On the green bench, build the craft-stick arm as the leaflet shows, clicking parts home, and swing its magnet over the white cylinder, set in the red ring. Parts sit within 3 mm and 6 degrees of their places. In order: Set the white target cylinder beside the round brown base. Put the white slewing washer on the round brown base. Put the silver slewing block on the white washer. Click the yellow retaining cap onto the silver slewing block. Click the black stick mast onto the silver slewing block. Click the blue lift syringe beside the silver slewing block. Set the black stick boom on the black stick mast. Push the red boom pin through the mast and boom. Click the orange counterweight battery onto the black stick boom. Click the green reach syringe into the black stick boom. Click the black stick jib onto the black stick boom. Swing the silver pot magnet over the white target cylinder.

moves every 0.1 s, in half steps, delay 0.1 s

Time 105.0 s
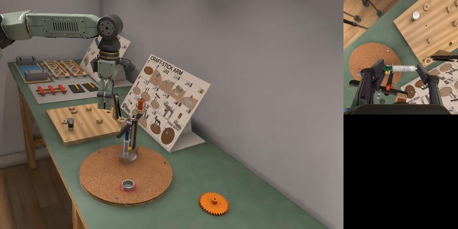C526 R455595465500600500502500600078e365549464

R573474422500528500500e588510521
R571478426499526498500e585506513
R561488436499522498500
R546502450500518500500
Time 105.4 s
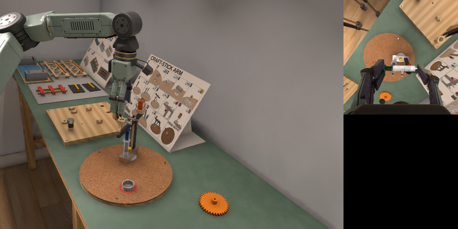C526 R471590449500600500522500598078e383549467

R527518472500512500500
R513526487
R503520498
hold
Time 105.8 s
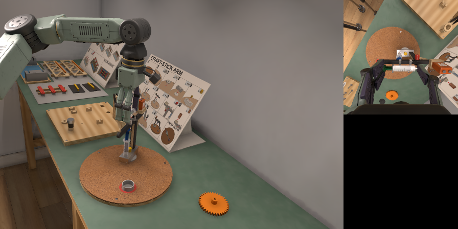C526 R476593444500600501528499596078e391549467

hold
hold
R498506501
R498512501
R498516501
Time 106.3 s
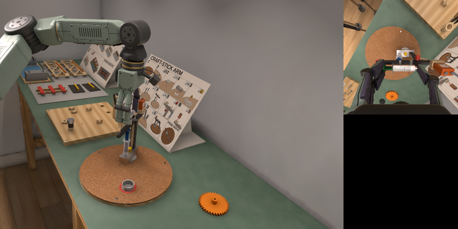C526 R476595444500600501528500596078e390550467

R500516500
R500518500
R500518500
hold
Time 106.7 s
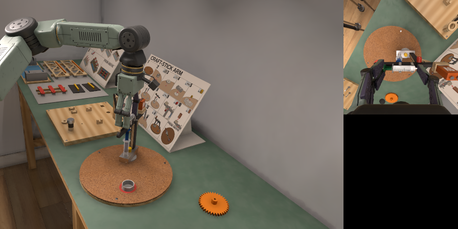C526 R476598444500600501528500596078e390551468

hold
hold
R501500502
R501496502
R500496500
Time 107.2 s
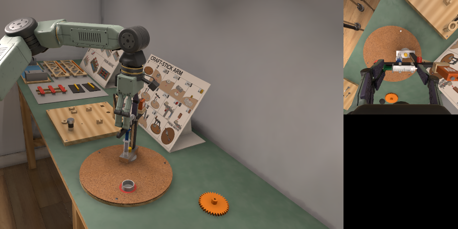C526 R476598444500600501528499596078e390551468

hold
hold
hold
R500498500
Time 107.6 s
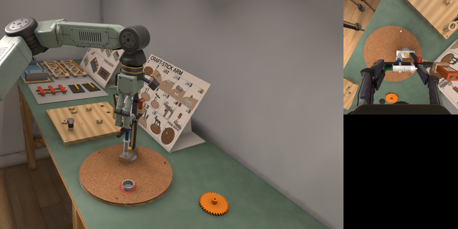C526 R476598444500600500528500596078e390551468

R500498500500500500514
R500498500500500500506
hold
hold
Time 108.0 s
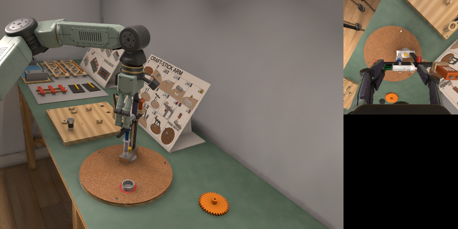C526 R476598444500600500528500596082e390551468

hold
hold
R499476503
R497452507500502500500
R493442522500506500500
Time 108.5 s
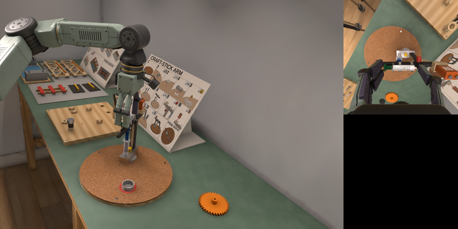C526 R476596444500600500528500596085e390550468

R486448540500512500460
R479464567500518500460
R473484583500522500460
R470502592500524500460
